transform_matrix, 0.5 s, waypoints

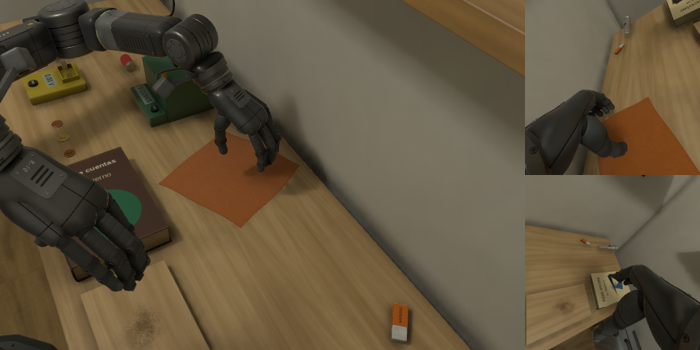R 515 30 269, 0 0 -100, 100 0 0, 96, tips 15 -12 123, 21 106 124, 4 106 125, -13 107 122, -28 104 102. L 557 418 80, 0 0 -100, -97 26 0, 67, tips 15 -6 124, 21 -89 126, 4 -87 125, -12 -88 122, -28 -91 109. Camera 796 -258 726, -20 69 -70, 96 28 0
right matrix: -0.001 1.000 -0.002 0.515 1.000 0.001 -0.002 0.030 -0.002 -0.002 -1.000 0.269; gripper: 0.096; thumb: 0.015 -0.012 0.123; index: 0.021 0.106 0.124; middle: 0.004 0.106 0.125; ring: -0.013 0.107 0.122; little: -0.028 0.104 0.102
left matrix: -0.259 -0.966 0.002 0.557 -0.966 0.259 -0.003 0.418 0.002 -0.003 -1.000 0.080; gripper: 0.067; thumb: 0.015 -0.006 0.124; index: 0.021 -0.089 0.126; middle: 0.004 -0.087 0.125; ring: -0.012 -0.088 0.122; little: -0.028 -0.091 0.109

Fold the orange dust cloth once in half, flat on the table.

right matrix: 0.000 1.000 -0.003 0.515 1.000 0.000 -0.001 0.030 -0.001 -0.003 -1.000 0.269
left matrix: -0.297 -0.955 -0.002 0.589 -0.955 0.297 0.001 0.416 0.000 0.002 -1.000 0.058; gripper: 0.052; thumb: 0.015 -0.014 0.125; index: 0.021 -0.081 0.125; middle: 0.004 -0.080 0.126; ring: -0.012 -0.079 0.122; little: -0.028 -0.082 0.109
